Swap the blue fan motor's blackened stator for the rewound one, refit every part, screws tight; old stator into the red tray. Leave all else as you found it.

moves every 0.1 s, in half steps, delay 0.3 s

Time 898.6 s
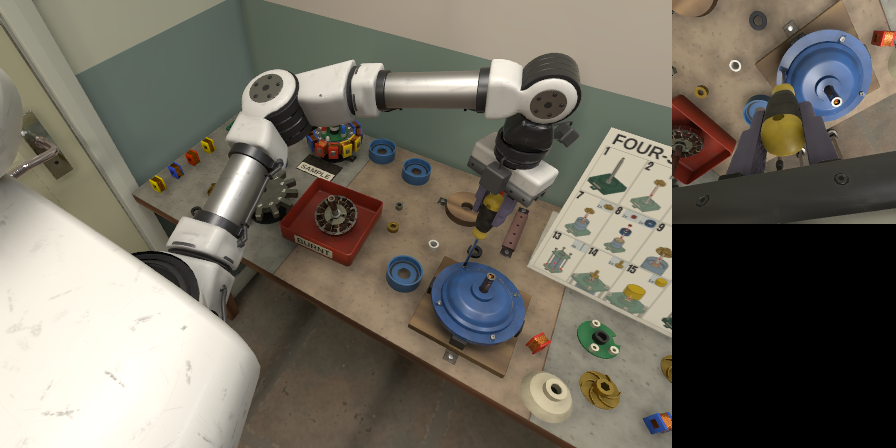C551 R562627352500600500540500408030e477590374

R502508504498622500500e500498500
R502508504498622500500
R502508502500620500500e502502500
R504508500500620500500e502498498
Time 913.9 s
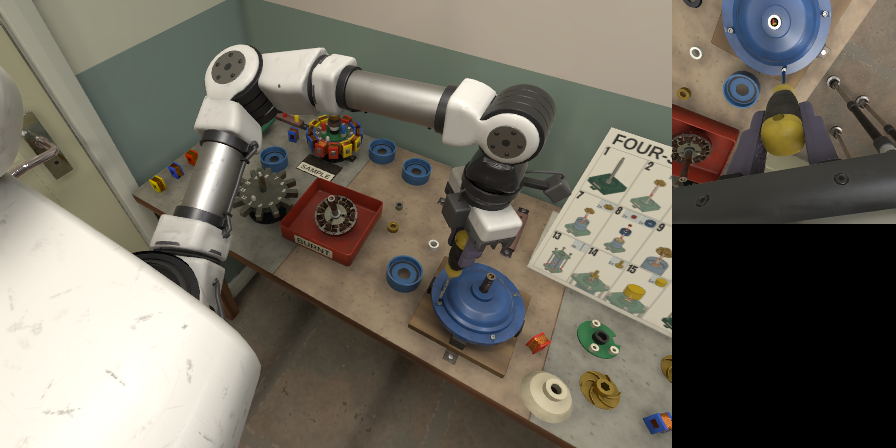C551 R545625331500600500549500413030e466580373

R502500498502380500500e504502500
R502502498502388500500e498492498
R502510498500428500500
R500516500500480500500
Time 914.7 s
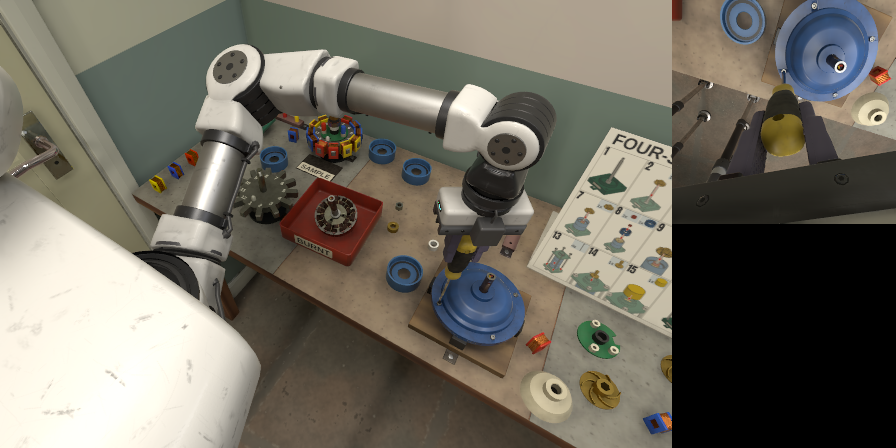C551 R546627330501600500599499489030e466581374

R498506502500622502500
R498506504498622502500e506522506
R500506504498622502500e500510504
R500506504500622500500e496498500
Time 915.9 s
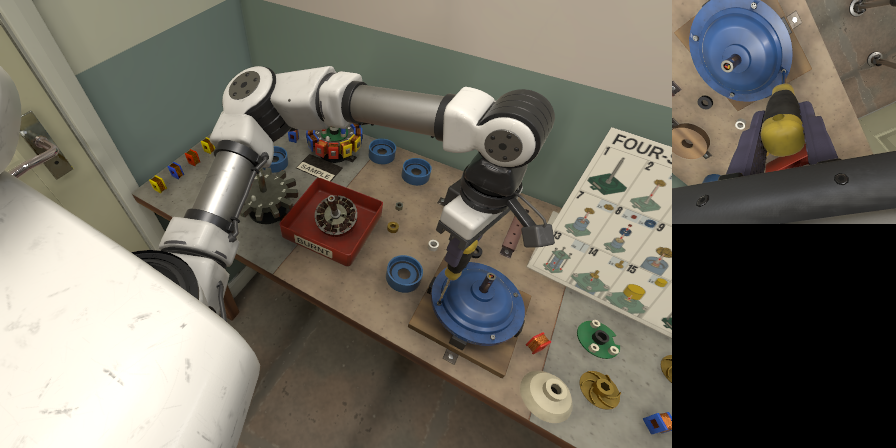C551 R546627331500600500412500453030e469589376

R502506500500622500500e504504500
R502506500500622500500e498498500
R502506498500622500500e504504500
R502506498500622500500e500498500
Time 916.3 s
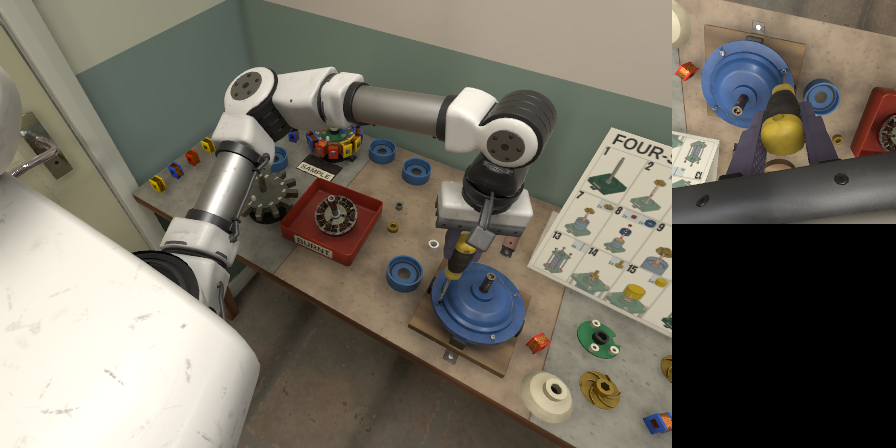C551 R546627331500600500407500536030e470590376

R500506498500622500500
R500506498498614500500e500500500
R500506498498574500500e494488498
R500506500498530500500
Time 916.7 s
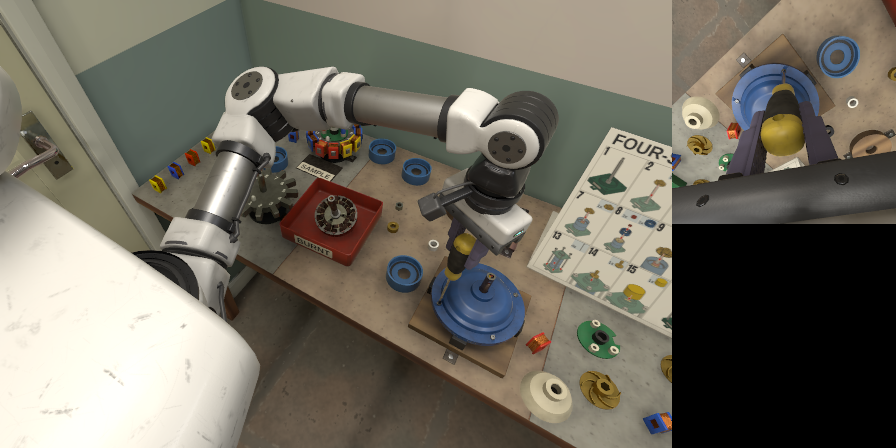C551 R546627331500600500476500597030e470590376

hold
hold
R500498500
R500492500500494500500
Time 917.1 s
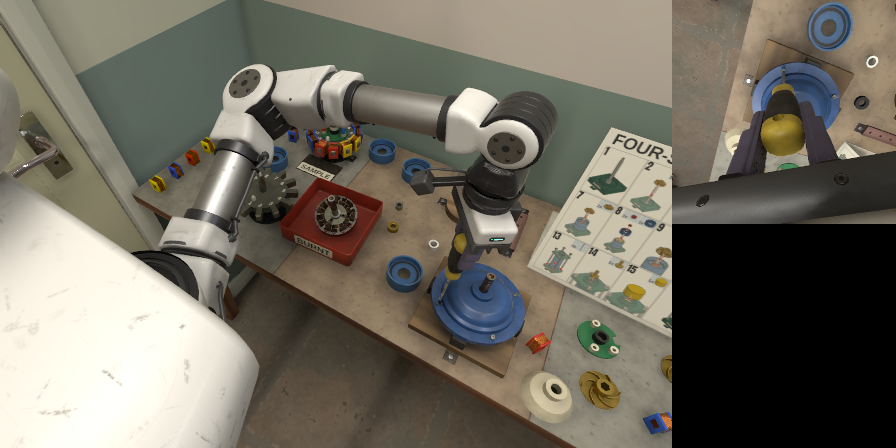C551 R546627331500600500497500600030e470589376

R498490502500454500500
R498492502500410500500
R498496502500386500500
R500500502500380502500e491474491
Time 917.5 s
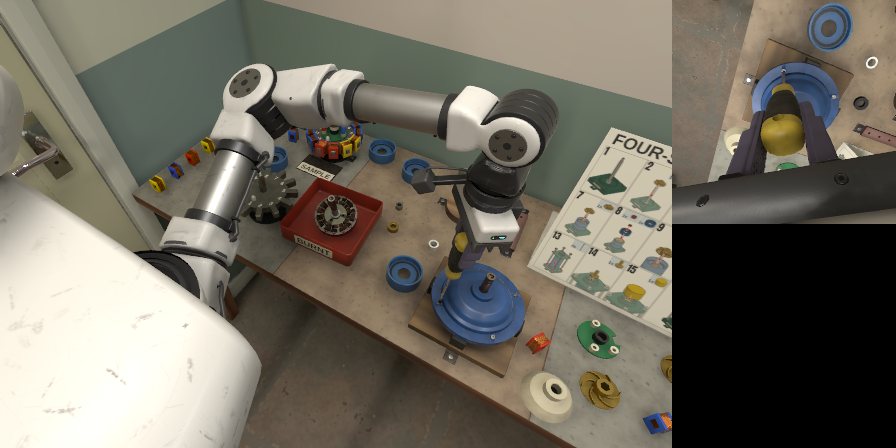C551 R546626331500600500485500599030e469587375

R500500502500380502500e494484494
R498500502500382500500e498500500
R498498502502382500500e498502502
R498500500502380500500e498500500
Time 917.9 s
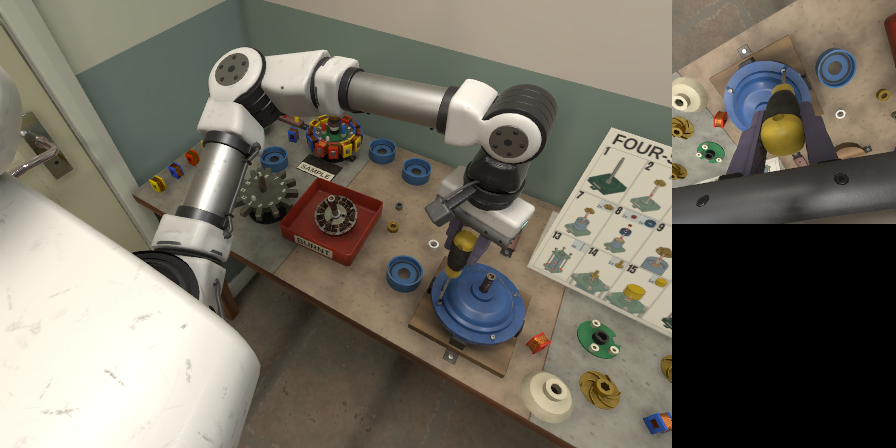C551 R546625332500600499411500546030e467581373

R498500500500380500500e500502500
R498500500500380500500e496496500
R498500500500380500500e500502502
R498500498502380500500e500500500
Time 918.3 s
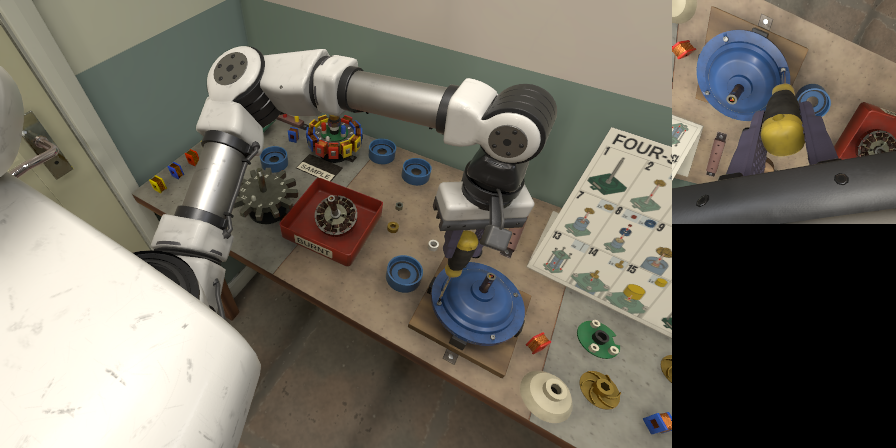C551 R546625332500600500404500474030e466581374

R498500498500380500500e500502500
R498500498500380500500e502502500
R500500498500380500500e500496498
R500500498500382500500e504504500
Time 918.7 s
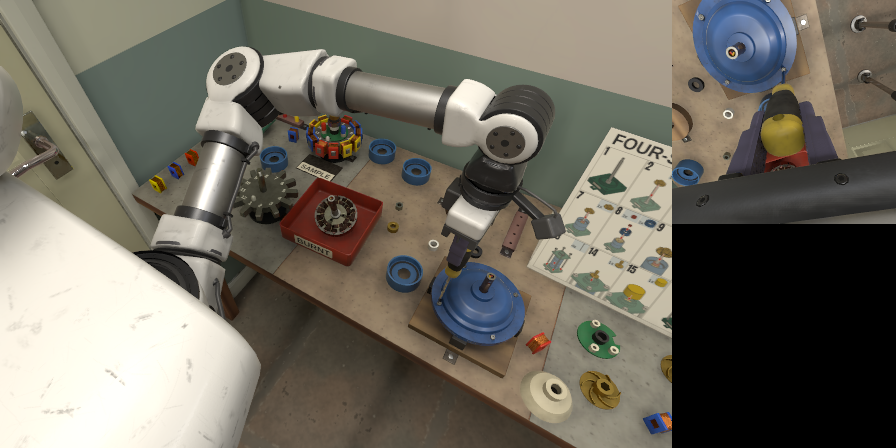C551 R545625331500600500457500410030e466581374

R500498498500382500500e500496498
R500500498500380502500e504500498
R502500498502380502500e504498498
R502500498502380500500e504498498
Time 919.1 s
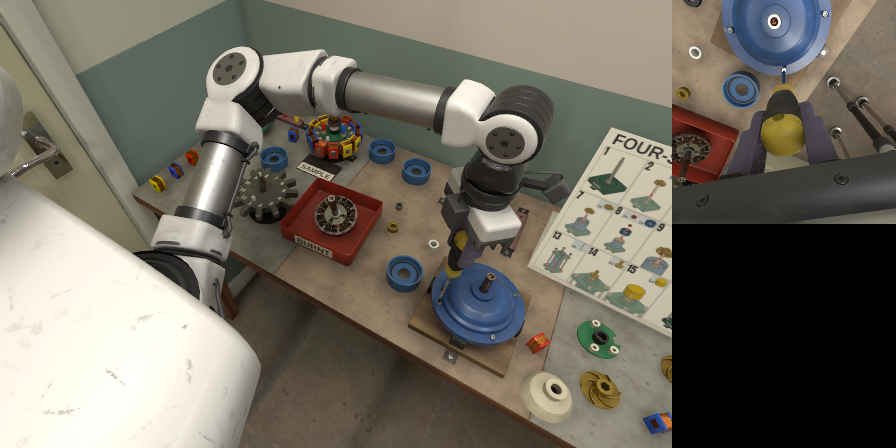C551 R545625331500600500539499408030e466581374

R502500498502380500500e502500500
R502502498500388500500e500500500
R502510500500428500500
R500514500500480500500
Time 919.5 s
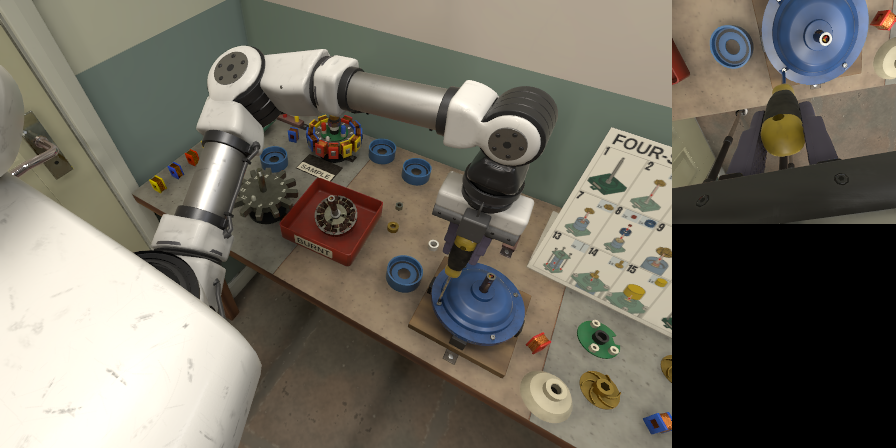C551 R545625331500600500595500470030e466581373

R498512500500542500500
R498506500500590502500
R498506502500616502500e511536513
R498508502498622502500
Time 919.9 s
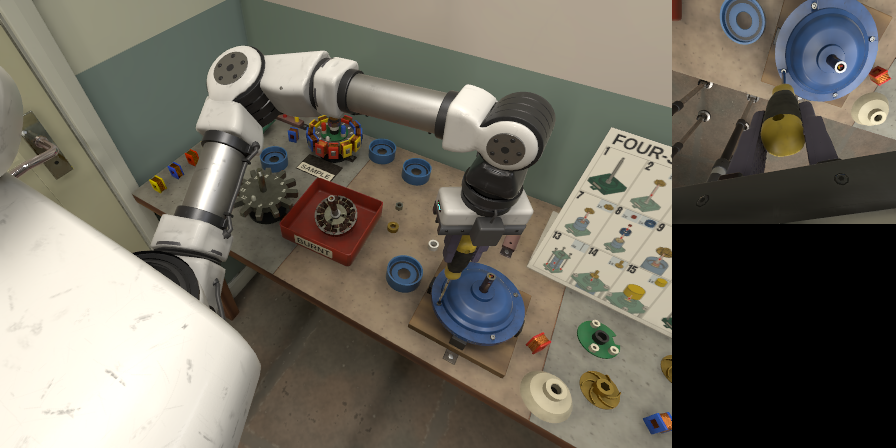C551 R546627330501600500599499489030e466582374

R496508502498622500500
R498508502498622502500e504522506
R498508504498622502500e502510502
R498508504500622502500e498498500
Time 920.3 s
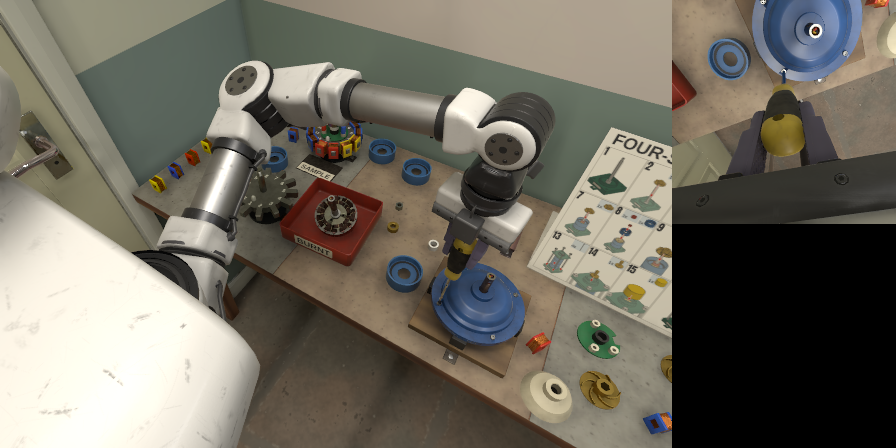C551 R545627331501600500559500419030e469589376

R500508502500622502500e502506502
R500508502500622502500e500500500
R500508502500622502500e498498500
R500508504498622502500e498498500
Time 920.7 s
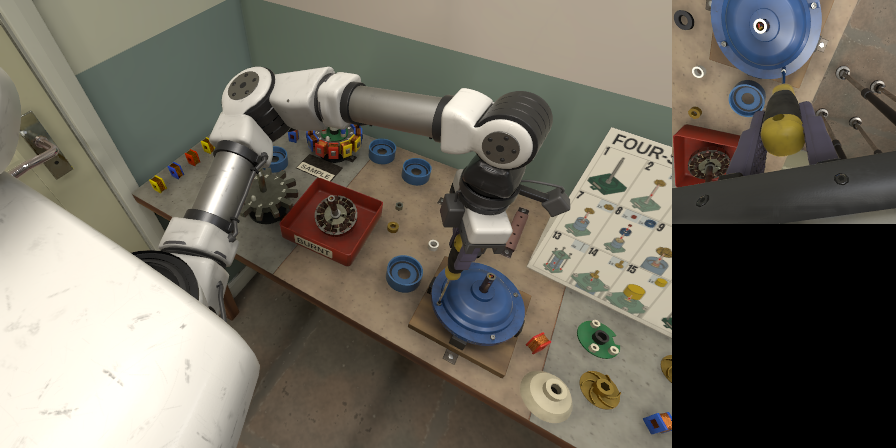C551 R545627331501600500468500405030e469590376

R502508502500622502500e500500500
R502508502500622502500e502504500
R502508502500622502500e502502500
R502508502500622502500e502506502
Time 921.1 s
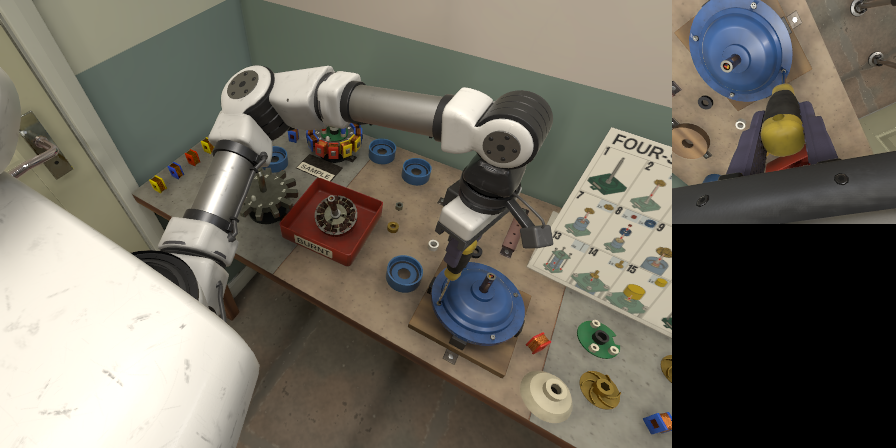C551 R546627331501600500407501463030e469589376

R502508500500622500500e502502500
R502508500500622500500e502502500
R502508500500622500500e502502500
R500508498500622500500e502502500
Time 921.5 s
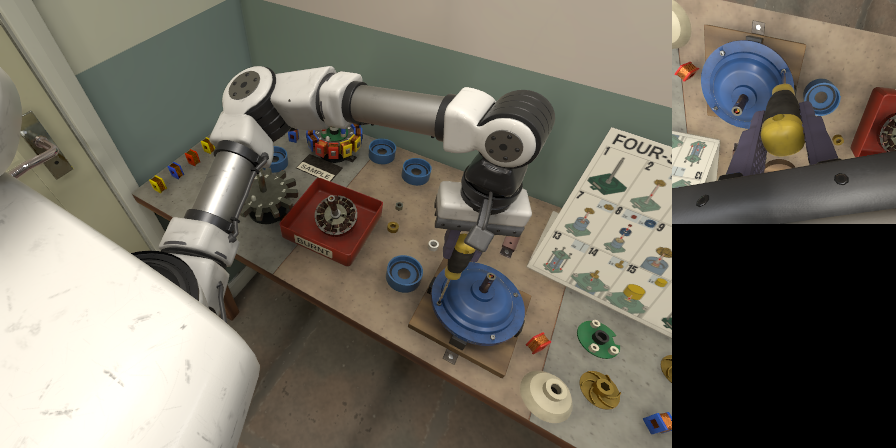C551 R546627331501600500411501546030e469590376

R500508498500622500500e502502500
R500508498500614502500e502500500
R500508500500574502500e502502500
Re500502500
